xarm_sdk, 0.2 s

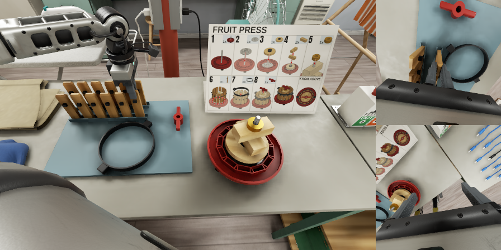R 562 -273 301, 0 0 -100, 0 -100 0, 110. L 431 381 132, 0 0 -100, -89 -46 0, 11. Base. Head 26 52. Camera 108 33 526, 56 27 -78, 43 -90 0
right.set_servo_cartesian([561.7, -272.9, 301.0, -180.0, 0.0, 0.0])
right.set_gripper_position(850)
left.set_servo_cartesian([430.6, 381.1, 132.2, 180.0, -0.1, -62.4])
left.set_gripper_position(84)
base.move(0.0, 0.0, 0.0)
head.move(25.7, 51.6)

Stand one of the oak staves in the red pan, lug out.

right.set_servo_cartesian([561.4, -273.2, 301.2, -180.0, 0.0, 0.0])
left.set_servo_cartesian([434.5, 370.8, 173.2, 180.0, -0.1, -59.9])
left.set_gripper_position(0)
base.move(0.1, -0.1, 0.0)
